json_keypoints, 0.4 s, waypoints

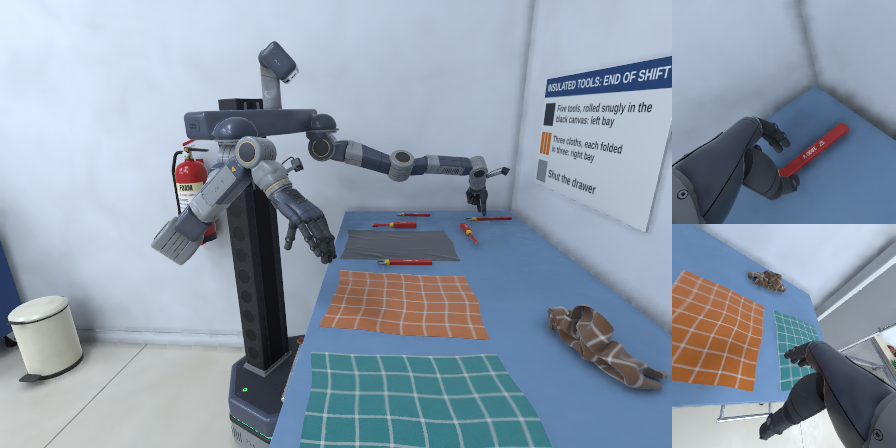R 431 -359 1000, 0 0 -100, 100 0 0, 96, tips 15 -12 123, 21 106 124, 4 106 125, -13 107 122, -28 104 102. L 601 628 863, 18 7 -98, 35 -94 0, 42, tips 15 -18 125, 24 -75 125, 6 -75 125, -10 -40 67, -21 -39 60. Base. Camera 881 -926 1282, -53 80 -30, 84 54 -4
{"right": {"points": [431.6, -359.0, 1120.3, 373.3, -358.7, 1000.4, 489.3, -358.7, 1000.1], "thumb": [14.9, -12.0, 123.1], "index": [21.1, 105.6, 124.2], "middle": [3.9, 106.3, 125.3], "ring": [-12.6, 106.7, 121.6], "little": [-28.2, 104.4, 102.2]}, "left": {"points": [579.6, 620.0, 980.5, 611.5, 598.8, 862.7, 590.0, 656.8, 862.6], "thumb": [15.2, -18.3, 124.6], "index": [23.6, -75.4, 125.2], "middle": [5.9, -75.1, 125.2], "ring": [-9.9, -40.2, 66.5], "little": [-20.8, -39.1, 59.8]}, "base": [0.0, 0.0, 0.000]}

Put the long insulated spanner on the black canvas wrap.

{"right": {"points": [431.6, -359.5, 1107.1, 373.5, -359.4, 987.2, 489.5, -359.4, 987.0]}, "left": {"points": [579.8, 620.5, 968.1, 611.6, 599.1, 850.3, 590.7, 657.0, 850.2], "thumb": [15.1, -18.4, 124.6], "index": [23.5, -75.3, 125.2], "middle": [6.0, -75.5, 125.3], "ring": [-9.9, -40.2, 65.8], "little": [-21.0, -39.2, 58.3]}, "base": [0.5, 0.3, 0.000]}
